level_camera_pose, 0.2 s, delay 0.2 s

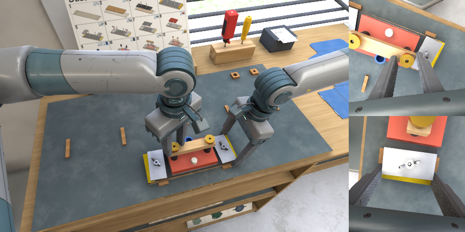R 179 595 332, -20 98 -6, -28 1 96, 94. L -1 506 285, 0 100 0, -72 0 -69, 37. Base. Camera 632, 0 79 61, 100 0 0
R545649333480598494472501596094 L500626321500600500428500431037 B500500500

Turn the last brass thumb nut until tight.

R545649333480598494472500596082 L500626321500600500451500413015
